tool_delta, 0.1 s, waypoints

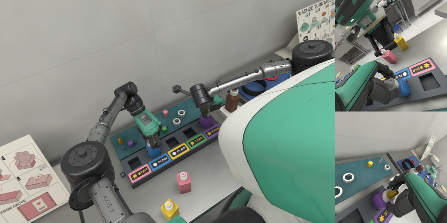R 104 655 565, 0 100 0, 54 0 84, 29, tips 9 25 123, 24 70 125, 6 70 125, -10 42 57, -22 41 52. L -130 656 430, 1 100 0, -68 1 74, 26, tips 20 -27 124, 24 -67 125, 6 -69 125, -10 -43 56, -22 -41 51. Base. Camera 776, -7 74 66, 100 10 0

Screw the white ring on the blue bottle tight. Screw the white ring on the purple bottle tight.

R500501469500500499510t502492500i500508500m500507500r500500502l501500500 L499501500499500501485t488486496i499505499m501508498r500500500l501501501 B500500500
